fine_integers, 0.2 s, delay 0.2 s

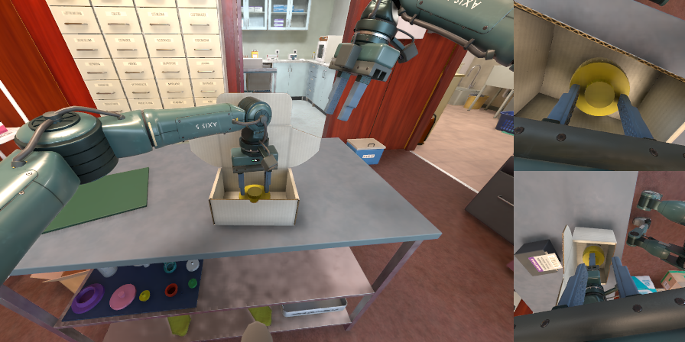R 523 -173 286, -8 26 -96, -95 -32 -1, 36. L 517 7 73, 0 0 -100, -16 99 0, 56. Base. Head 0 34. Camera 118 0 407, 83 0 -57, 0 -100 0
52259,-17261,28574,-24066,17201,3207,3633,51664,663,7345,2556,-31266,-6,5615,0,0,0,4,6005

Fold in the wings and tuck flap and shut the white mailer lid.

52292,-17254,28549,-24066,17201,3207,3633,50243,1449,12652,2697,-31259,-13,5615,-1,3,0,1,6006
